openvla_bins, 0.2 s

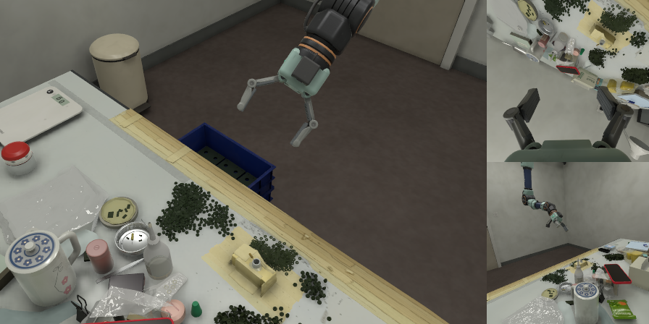R 39 -57 721, -55 83 9, 83 55 5, 96. Base. Camera 739, 1 -71 -70

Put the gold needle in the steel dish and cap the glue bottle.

128 129 129 128 128 128 255 128 128 128
